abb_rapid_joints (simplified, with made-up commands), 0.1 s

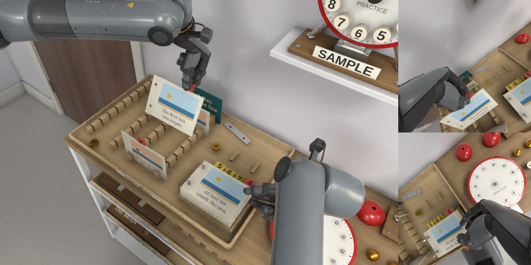R joints 37 54 -33 90 86 -81 94, 598 -208 124, -22 85 -48, 36 -39 -85, 18, tips 17 30 123, 25 64 125, 6 64 125, -13 40 66. L joints 81 37 -66 79 71 -87 63, 662 50 254, -34 -4 -94, -93 -11 34, 0, tips 17 -41 123, 24 -54 124, 6 -54 124, -14 -42 56. Torso joints 638. Base. Camera 252 -340 727, 50 43 -75, 67 -74 2
T_ROB_R: MoveAbsJ [37.0,54.4,-33.0,89.6,86.2,-81.0,94.0], v10, fine, tool0;
T_ROB_R: g_MoveTo 18.2;
T_ROB_R: Set_thumb [16.9,29.5,123.3];
T_ROB_R: Set_index [25.1,64.3,124.6];
T_ROB_R: Set_middle [5.6,64.1,124.7];
T_ROB_R: Set_ring [-13.1,40.5,66.4];
T_ROB_L: MoveAbsJ [81.0,37.5,-65.6,79.4,71.5,-87.2,63.4], v10, fine, tool0;
T_ROB_L: g_MoveTo 0.0;
T_ROB_L: Set_thumb [16.7,-41.4,122.7];
T_ROB_L: Set_index [24.2,-54.4,124.3];
T_ROB_L: Set_middle [5.6,-54.0,124.0];
T_ROB_L: Set_ring [-13.5,-42.3,56.4];
Set_torso [638.4];
Set_base [0.0,0.0,0.0];

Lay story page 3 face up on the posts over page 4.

T_ROB_R: MoveAbsJ [33.6,55.6,-28.7,93.1,87.7,-76.0,89.8], v200, fine, tool0;
T_ROB_R: g_MoveTo 18.6;
T_ROB_R: Set_thumb [17.0,29.0,123.3];
T_ROB_R: Set_index [24.9,64.9,124.6];
T_ROB_R: Set_middle [5.6,64.5,124.7];
T_ROB_R: Set_ring [-13.3,40.4,66.2];
T_ROB_L: MoveAbsJ [83.9,28.7,-65.3,69.8,74.6,-90.0,62.5], v400, fine, tool0;
T_ROB_L: g_MoveTo 0.5;
T_ROB_L: Set_thumb [21.8,-70.9,107.2];
T_ROB_L: Set_index [23.2,-38.3,117.2];
T_ROB_L: Set_middle [5.6,-40.1,116.0];
T_ROB_L: Set_ring [-13.4,-42.3,56.3];
